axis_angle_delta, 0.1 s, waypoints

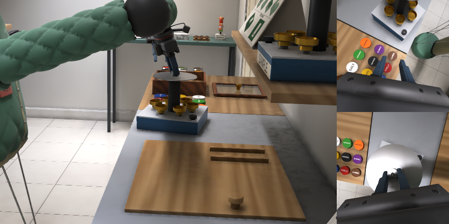R 639 326 201, 31 13 -94, 39 -92 0, 26. L 571 599 198, 12 -47 -88, -97 -25 1, 37. Base. Camera 712 -1442 547, -5 96 -27, 100 6 3

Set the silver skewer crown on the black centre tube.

right position: -0.1 0.0 -0.9; rotation: -0.12 0.54 0.84 0.5; gripper: 1.6
left position: 0.0 0.0 0.0; rotation: 0.29 0.08 -0.95 0.2
base: 0.0 0.0 0.0
